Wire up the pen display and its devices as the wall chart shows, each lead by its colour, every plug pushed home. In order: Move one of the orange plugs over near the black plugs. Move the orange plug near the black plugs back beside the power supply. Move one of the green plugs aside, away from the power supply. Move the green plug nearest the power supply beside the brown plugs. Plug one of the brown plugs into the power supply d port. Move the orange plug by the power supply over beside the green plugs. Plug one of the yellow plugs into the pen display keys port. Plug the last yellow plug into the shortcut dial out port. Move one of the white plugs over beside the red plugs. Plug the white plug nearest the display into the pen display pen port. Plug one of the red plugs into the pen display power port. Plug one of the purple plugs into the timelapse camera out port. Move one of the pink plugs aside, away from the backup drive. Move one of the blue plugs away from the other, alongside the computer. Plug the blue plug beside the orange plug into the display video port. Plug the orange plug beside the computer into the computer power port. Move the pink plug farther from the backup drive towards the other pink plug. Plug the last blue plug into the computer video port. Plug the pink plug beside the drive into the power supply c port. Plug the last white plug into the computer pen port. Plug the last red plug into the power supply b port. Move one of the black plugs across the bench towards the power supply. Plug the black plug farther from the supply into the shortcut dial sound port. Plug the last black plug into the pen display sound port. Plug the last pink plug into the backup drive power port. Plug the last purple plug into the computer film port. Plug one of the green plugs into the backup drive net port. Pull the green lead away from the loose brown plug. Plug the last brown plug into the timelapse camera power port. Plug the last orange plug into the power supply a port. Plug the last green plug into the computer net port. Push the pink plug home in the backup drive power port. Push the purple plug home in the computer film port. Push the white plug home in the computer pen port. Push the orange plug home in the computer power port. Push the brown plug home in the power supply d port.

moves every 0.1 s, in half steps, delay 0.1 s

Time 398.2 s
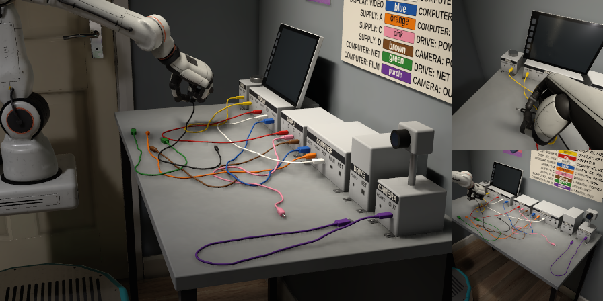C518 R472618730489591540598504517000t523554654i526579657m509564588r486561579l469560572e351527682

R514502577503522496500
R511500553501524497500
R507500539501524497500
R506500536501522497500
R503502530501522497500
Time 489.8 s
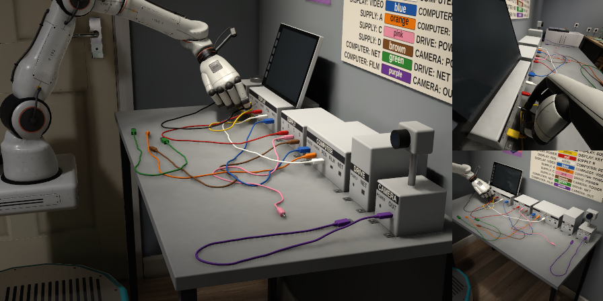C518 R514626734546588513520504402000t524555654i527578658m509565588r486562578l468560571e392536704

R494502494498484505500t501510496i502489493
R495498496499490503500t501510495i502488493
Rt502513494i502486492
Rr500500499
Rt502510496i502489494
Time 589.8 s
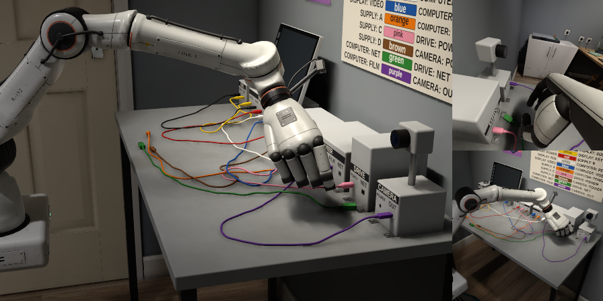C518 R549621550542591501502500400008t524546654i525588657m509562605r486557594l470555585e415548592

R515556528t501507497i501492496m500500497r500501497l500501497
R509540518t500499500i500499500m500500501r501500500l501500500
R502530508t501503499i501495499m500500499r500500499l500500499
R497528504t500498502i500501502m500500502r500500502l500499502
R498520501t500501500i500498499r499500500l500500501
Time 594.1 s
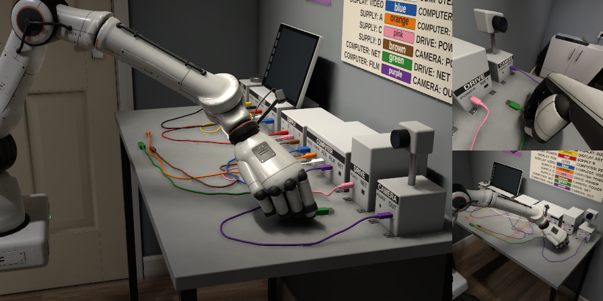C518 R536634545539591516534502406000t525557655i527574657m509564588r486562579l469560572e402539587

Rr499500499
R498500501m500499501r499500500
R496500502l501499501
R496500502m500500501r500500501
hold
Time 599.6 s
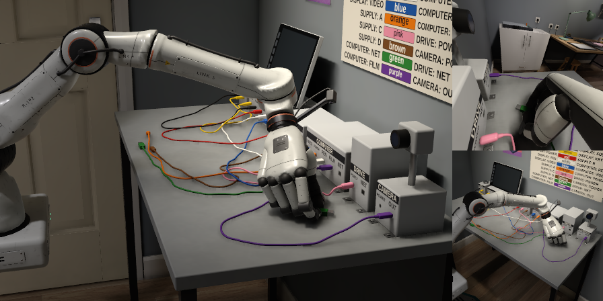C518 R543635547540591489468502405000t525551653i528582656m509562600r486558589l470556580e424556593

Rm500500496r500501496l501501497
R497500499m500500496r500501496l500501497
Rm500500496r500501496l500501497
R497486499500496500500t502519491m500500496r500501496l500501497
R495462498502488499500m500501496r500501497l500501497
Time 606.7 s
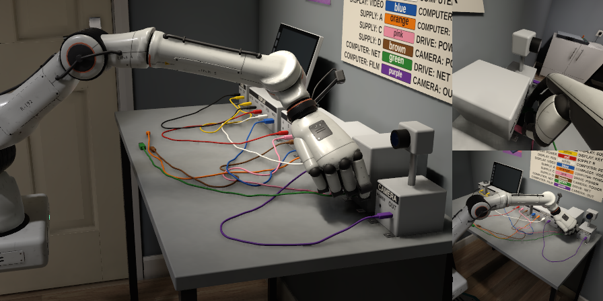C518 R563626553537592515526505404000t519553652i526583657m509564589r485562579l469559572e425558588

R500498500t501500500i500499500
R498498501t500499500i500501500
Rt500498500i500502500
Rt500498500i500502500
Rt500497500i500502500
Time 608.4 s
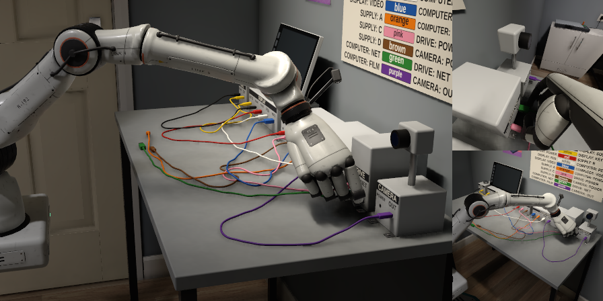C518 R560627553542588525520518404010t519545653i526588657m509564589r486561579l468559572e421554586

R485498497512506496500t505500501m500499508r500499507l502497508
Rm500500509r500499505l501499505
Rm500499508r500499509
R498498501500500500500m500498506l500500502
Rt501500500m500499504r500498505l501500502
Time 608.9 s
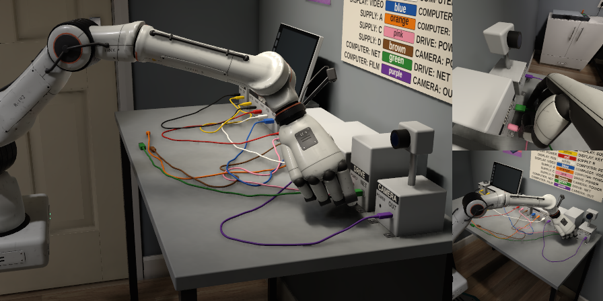C518 R558627552544585528517522404008t523546654i525588657m509562603r486557591l469556579e419552585

Rt501502500i500497499r500500502l501499505
Rt501505500i501494499
hold
Ri500495500
Rt500502500i500496500
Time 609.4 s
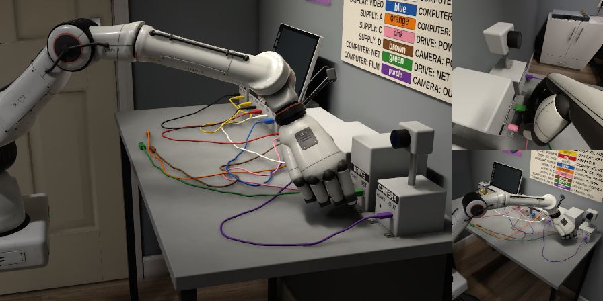C518 R558627552544585528517522404001t525550654i526583656m509561605r486557594l470555584e419552585

Rt500502500i500495500
Rt500503500i501495500
Rt500499500i500501500
Rt501506497i502493496m500500499r500500498l500500499
Rt502514493i503486491m500500496r500500496l501501496
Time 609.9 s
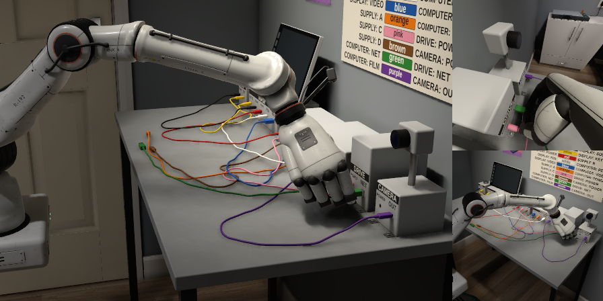C518 R558627552544585528517522404000t524551654i526581657m509562605r486557593l470555584e419552585

R498498501m500500495r500500496
Rt502515493i503484491m500500495r500500496l501501496
Rt501516492i502483491m500500495r500500496l500501497
Rt501516492i501483490m500500496r500500496l500501497
Rt502517491i501482490m500500496r499501496l500501497
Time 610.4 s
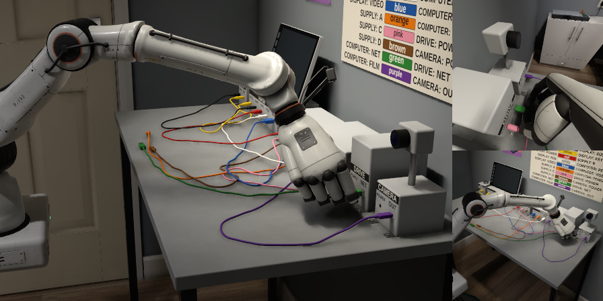C518 R558626552544585528517522404000t524552655i526580657m509562597r486557586l470557578e419552585

Rt504518490m500500496r499501496l500501497
R498500501
R505500502t504519489i504482489m500501497r500502497l500501498
R510498501
R511498503t504520489i504481489m500502498r500502498l500501498
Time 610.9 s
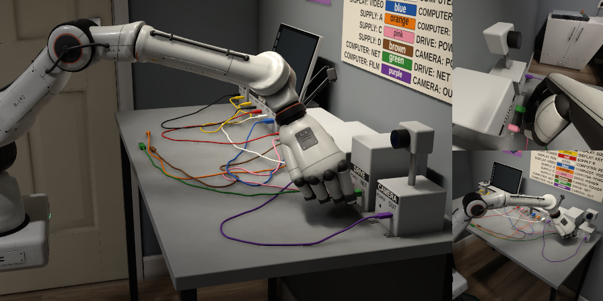C518 R558627552544586528517522404000t523552655i526580657m509563592r486559582l469559574e420553585

hold
Rt505521488i504480488m500501498r499502498
hold
hold
R510494506
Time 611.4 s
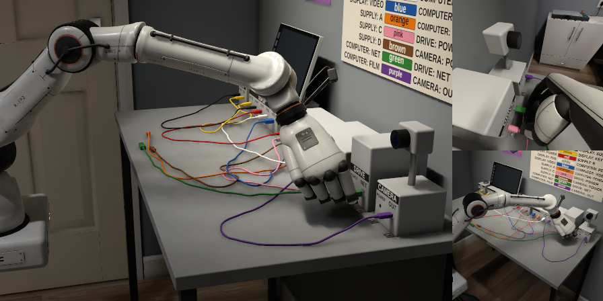C518 R558627552544585528517522404000t523552655i527580657m509564589r485561580l469560573e420553585

R513492507
hold
hold
hold
R506496506
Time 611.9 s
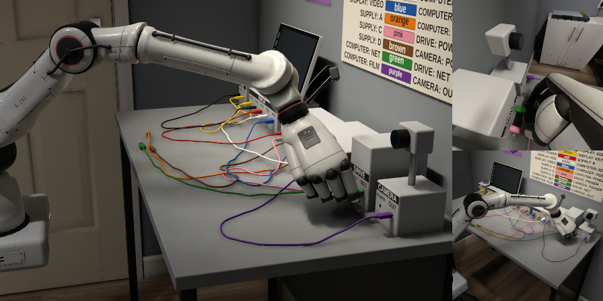C518 R559626552544585528517522404000t522552655i527580657m509564589r485561580l469560573e421554585

R506496506
R510498506
R513498507
hold
R511498508
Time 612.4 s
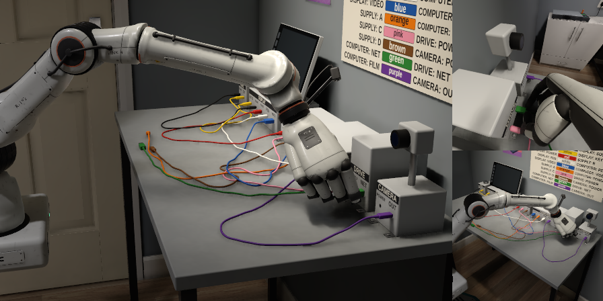C518 R560626552544585528517522404000t522552654i527580657m509564589r485561580l469560573e421554585

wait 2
R505498504t504515493i502485492
R498498501t501504498i500495498
R496494500t500499500i500501500
R496492500t500498500i500502500
R496492500t500497500i500503500
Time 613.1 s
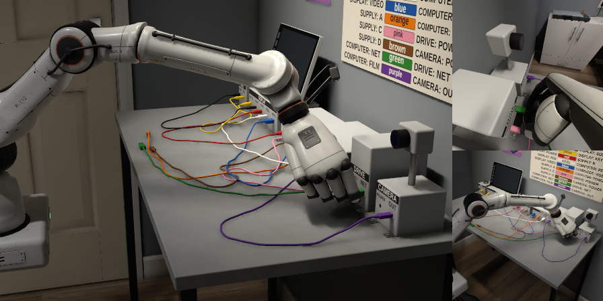C518 R560626552544585528517522404000t522551654i527581657m509564589r485561580l469560573e420553585

Rt500498500
R497496499i499502500m500499503r500499502l500499502
Rt501500500m500499508r501496505l501497504
Rt502500500m500499508r500497509l501497508
Rm500500509r500500506l501499505
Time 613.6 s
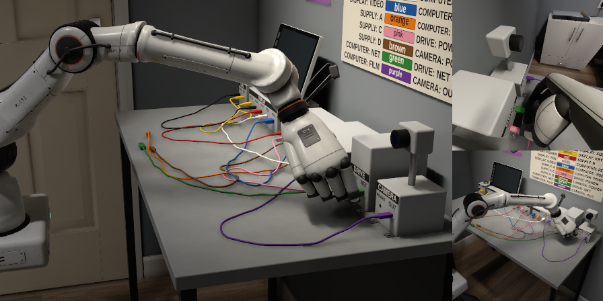C518 R559625552544585528517522404003t523549655i526584657m509563596r486558585l469557577e420553585

R483478498496502500500m499499508r500500504l501500504
R455444492486508503500r500500503l501500502
R424428493475508504500i499500499m500500503r500500503l500500502
R403448505469500505500m500500502r500500503l500500502
R398474526472482504500r500500503l500500502
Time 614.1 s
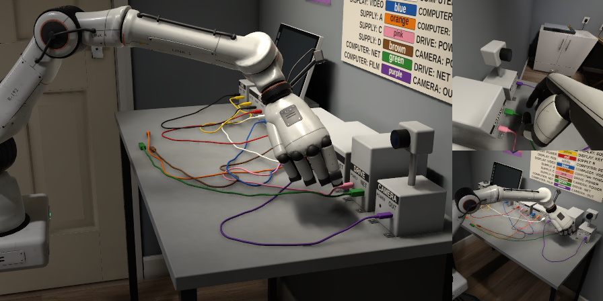C518 R544614550543589513514507401003t524549654i525585656m509562604r486558591l469557582e407542590

R408494549484460504500
R417506565493446504500r500499502l501499501
R422508570499442503500l501499501
R429506566502444504500
R437502557502450504500
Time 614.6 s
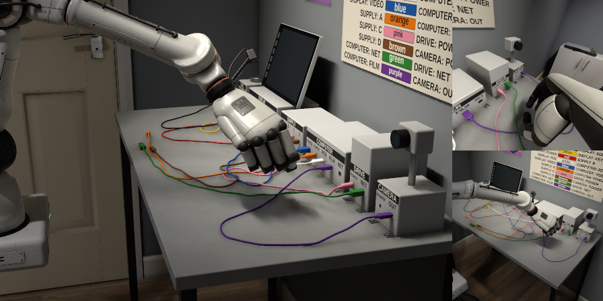C518 R522615566534591523556499417003t524549655i525585656m509561605r486557594l470555584e380530593

R445500550502456504500
R449498548501458502500
R450498547503458501500
R450498547503460501500
R450498547501460502500
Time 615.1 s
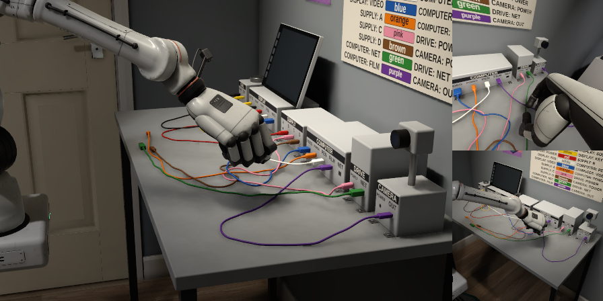C518 R507616580522592533583499445003t524549655i525585656m509561605r486557594l470555584e367527595

R448498551501456502500i500499500
R447498554503454501500
R441498559503450501500i501499500
R434502567503444501500
R430506572501440502500
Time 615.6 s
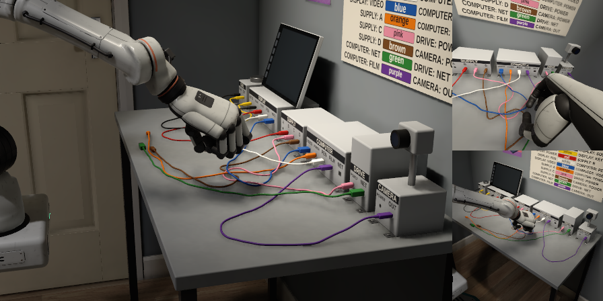C518 R490616595506592538599499485002t524549655i526584657m509561605r486557594l470555584e359527597

R427514576501438502500
R428516573503440501500i499500500
R436516566503444501500
R448512555504452503500
R462510539504466503500
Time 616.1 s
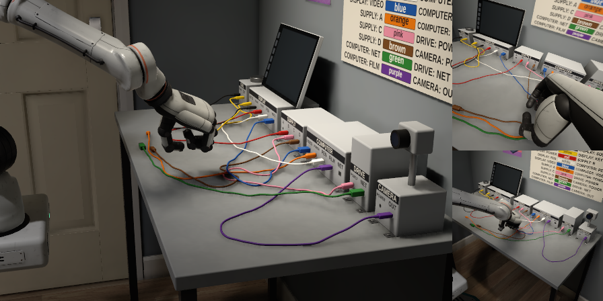C518 R471621613487593534593499536002t524549655i525584657m509562605r486557594l470555584e357527598

R474506528504478503500
R487502514501488502500
R497500504501496502500
hold
hold
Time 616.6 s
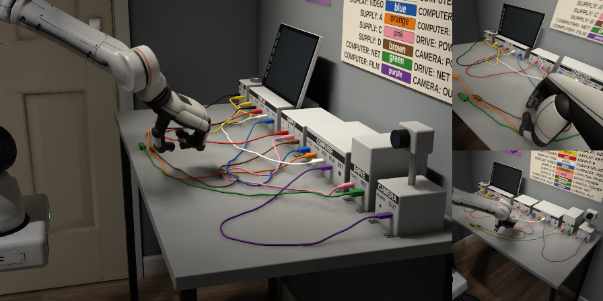C518 R468622617483593533589500546002t524549655i525584657m509562605r486557594l470555584e358527597

hold
hold
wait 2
R487522518499498503500
R477544537
R476546536499498503500i501500500
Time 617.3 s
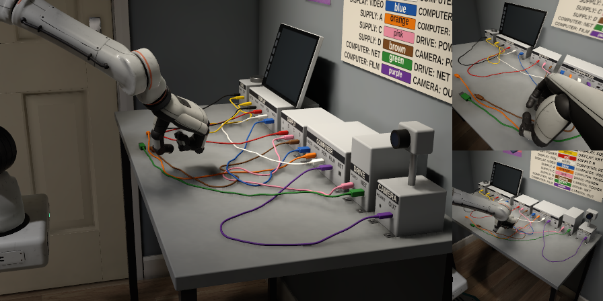C518 R465627621481593533588502547002t524549655i525584657m509562605r486557594l470555584e358527597

R483538523498500501500m499500500
R492532511
R497526504
R500518500i499500500m501500500
R500514500
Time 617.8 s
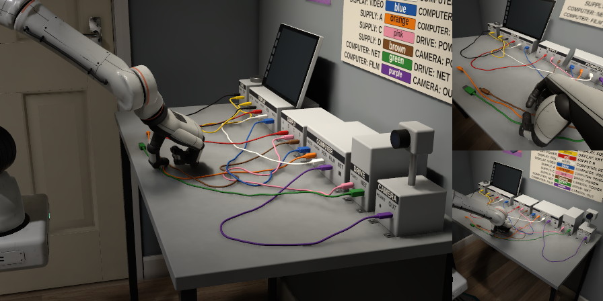C518 R463635624480593532588502547003t524549654i526584657m508562605r486557594l470555584e360527597

hold
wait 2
Rt499499501i500495500
hold
Ri500495500
Ri501495500
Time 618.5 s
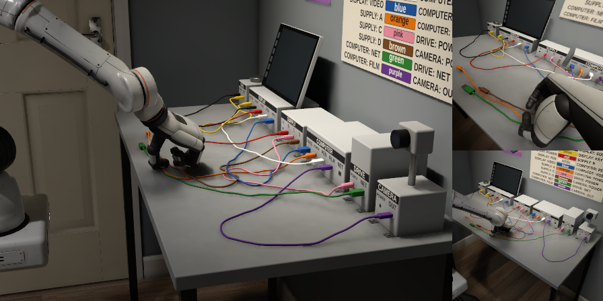C518 R463635624480593532589503546001t525548654i526580657m509561605r486557594l470555584e360527597

Ri501495500
Ri501495500
Ri500495499
Ri500495499
Rt500502500i500498499r500500499
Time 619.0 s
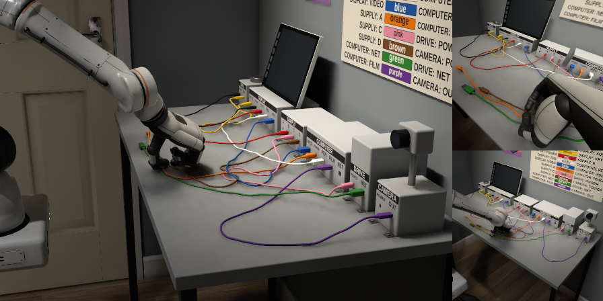C518 R463635624480593532588503547000t525548653i527573657m509561605r486557594l470555584e360527597

Rt500510498i501493496m500500497r500501497l500500498
Rt501517494i503486491m500499495r500500496l501500496
R498504501t502521491i504482488r500500496l501501496
Rt502521490i504482488m500500495r500500496l501501496
Rt502521490m500500495r500500496l501501496
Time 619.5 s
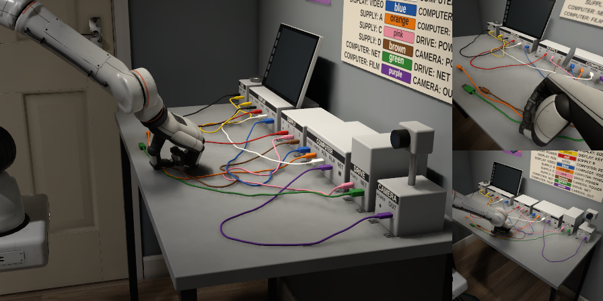C518 R463635624481593532588502547000t525553653i527570655m509561600r486557590l470556580e360527597

Rt502521490i504482487r500501496
R510498501500496500500m500500496r500501496l500501497
R529488503500488500500i504481487m500500496r500501496l500501497
R545484503500482500500t502522489i504481486m500500496r499501496l500501497
R553490501500482500500t502520490i504482488m500501496r499501496l500501497
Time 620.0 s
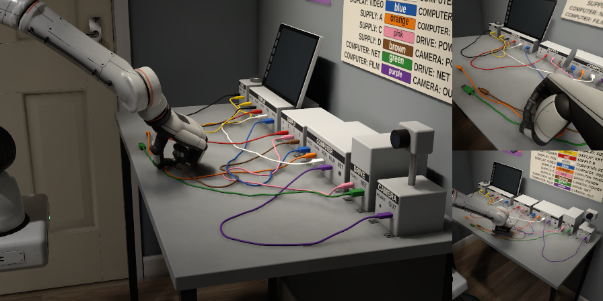C518 R467634624479593531586502552000t525554654i527570656m509561593r486558583l470558575e367527596

R555498497500482500500t502522488i504481485r499501497
R554500494502482499500m500502498r500502498l500501499
R549502490502484499500m500502499
R542502489502486499500r500502499
R532502492502490499500
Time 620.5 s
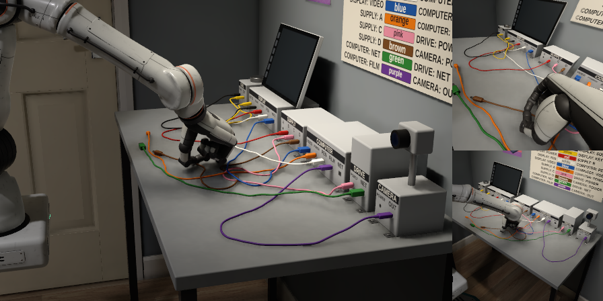C518 R481634623473593527575503566000t525554655i527571657m510563589r486560580l469559572e386531593

R523502492500492500500
R515502494
hold
Rt502518490i504483488m500501499l500501499
Rt501513493i502487491m500501498r499502498l500501498
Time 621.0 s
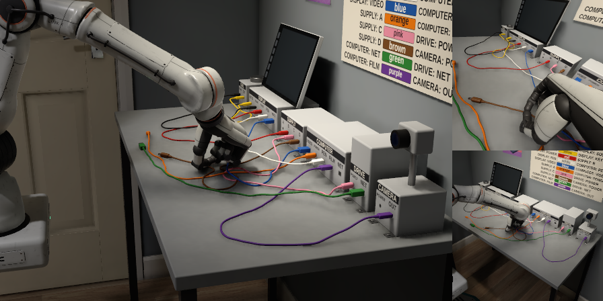C518 R486634622472592525572503569000t525554655i527571657m510564589r486561579l469559572e391533592

Rt501510495i502490493
Rr500501499l501500500
Rm500500501
Rr500499501l501499501
R499498498m500499501
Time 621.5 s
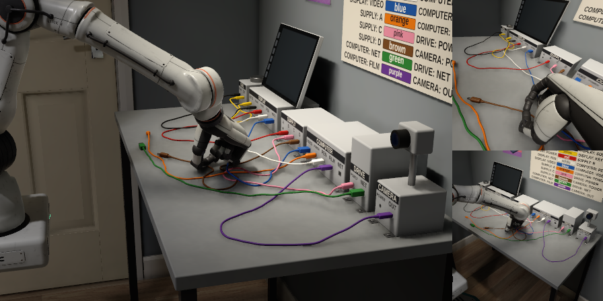C518 R486634622472593525572503569000t527554655i530570657m510565588r486562579l469560571e391533592

R504498491500504500500
R508500482500508500500
R510500481502510499500
R508500485502508499500
R502498492
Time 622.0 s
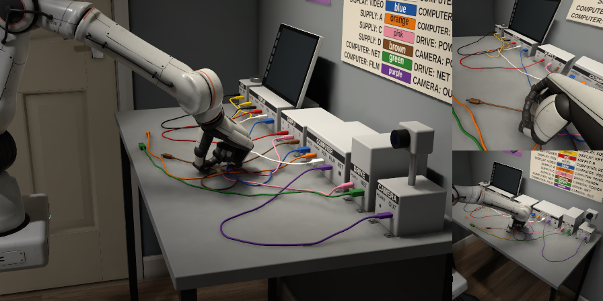C518 R488634618474592528576502565000t527554655i530570657m510564589r486561579l469559572e391533591

hold
hold
hold
Rt499509495i499492494m500500501r500500501l500500501
Rt498503497i498500496m500499507r500497504l501498505
Rt498495499i497511499m499498512r500499507l502497510
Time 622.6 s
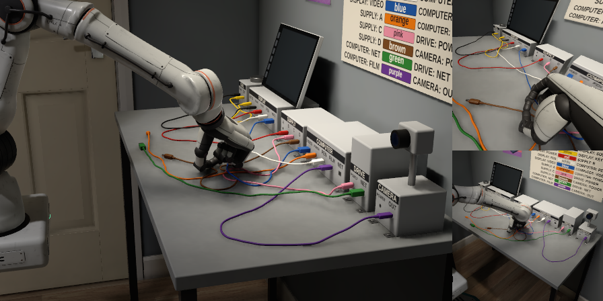C518 R488634618474592528576502564000t526554655i529571657m510564589r486561580l468559572e391533591

R499500498t499492500i497516500m499501511r500498508l501498507
Rt499491502i497515502m499500509r500499505
Ri498507501m500500503r500500503l500500502
Rt500498500m500500502r500500503l500500502
Rm500499502r500500503l500500502
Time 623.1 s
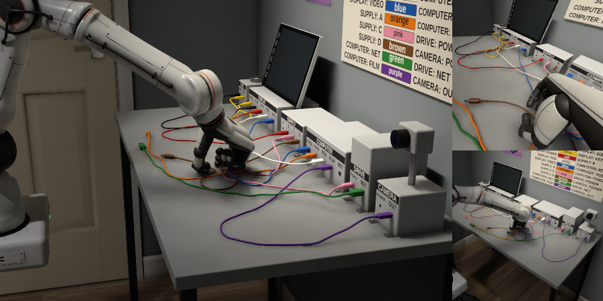C518 R488634618474592528576502564008t524546655i525587656m509563603r486558589l469556581e391533591

Rr500500503l501500502
Rr500500502
Rr500499502l501499501
Rl500499501
Rr500499501
R496478502
R495436503
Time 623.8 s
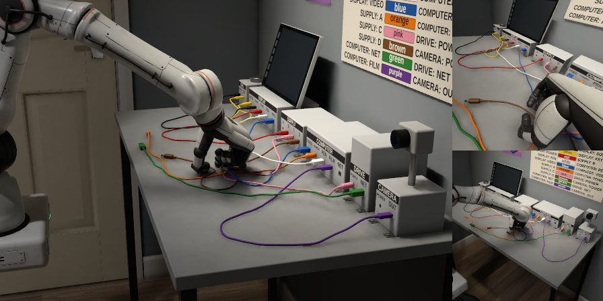C518 R488634618474592528576502564008t525545654i525587656m509562605r486557594l469555584e390533591

R486412512500492500500l501500500
R468420533501480502500
R451446552504468503500
R440476562504462503500
R440500562505462504500
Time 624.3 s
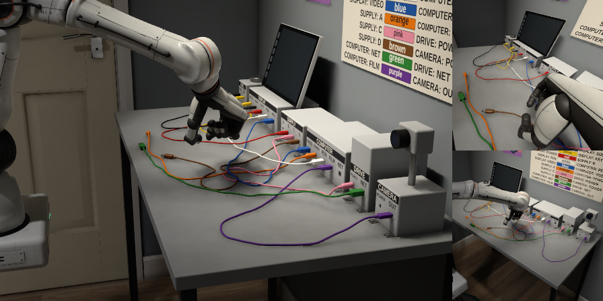C518 R480617626470592524565501576008t525545654i525587657m509562605r486557594l470555584e383531594

R451518549505470504500
R464526535505478504500
R473524526503484505500
R482516517502490504500
R490508507
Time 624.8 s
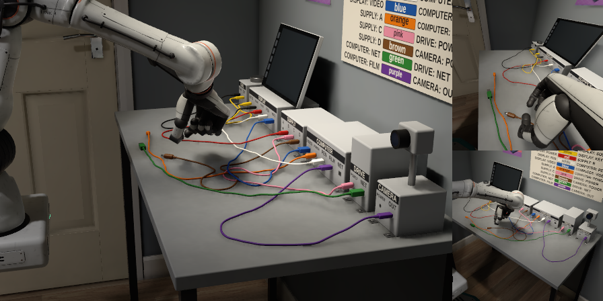C518 R469621636463591518545501589008t525545654i525587657m509562605r486557594l470555584e385531596

hold
hold
hold
R479518507500502500500
R460538515498504501500
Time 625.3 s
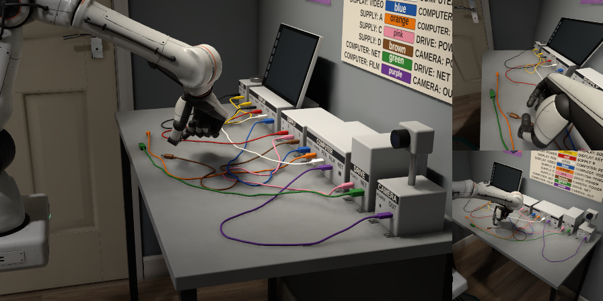C518 R468622637462591518545501589008t525545654i525587657m509562605r486557594l470555584e384531596

R460542515498506501500
R473534510
R487528505
R496524500499500498500
R499518498
